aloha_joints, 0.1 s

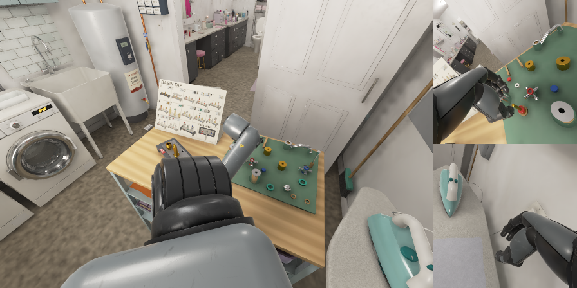R joints 12 46 -12 130 37 -87 30, 527 -238 1109, 0 0 -100, 98 18 0, 34, tips 17 21 123, 26 72 125, 6 72 125, -15 72 121. L joints -14 11 40 123 5 -83 22, 310 598 1011, 1 1 -100, -54 -84 -1, 32, tips 17 -22 123, 26 -71 125, 6 -71 124, -13 -40 67. Torso joints 788. Base. Head 77 43. Camera 69 81 1549, 17 72 -68, 97 -23 0
[-0.244, 0.184, 0.693, 2.148, 0.081, -1.450, 0.376, 0.34, 0.017, -0.022, 0.123, 0.026, -0.071, 0.125, 0.006, -0.071, 0.124, -0.013, -0.040, 0.067, 0.212, 0.805, -0.213, 2.273, 0.640, -1.510, 0.520, 0.36, 0.017, 0.021, 0.123, 0.026, 0.072, 0.125, 0.006, 0.072, 0.125, -0.015, 0.072, 0.121, 0.788, 0.000, 0.000, 0.000, 1.339, 0.743]

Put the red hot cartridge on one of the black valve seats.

[-0.272, 0.193, 0.679, 2.139, 0.093, -1.422, 0.396, 0.32, 0.017, -0.023, 0.123, 0.026, -0.070, 0.125, 0.006, -0.070, 0.124, -0.013, -0.041, 0.066, 0.211, 0.805, -0.213, 2.273, 0.639, -1.509, 0.520, 0.36, 0.017, 0.021, 0.124, 0.026, 0.073, 0.125, 0.006, 0.072, 0.124, -0.015, 0.072, 0.121, 0.789, 0.000, 0.000, 0.000, 1.338, 0.743]
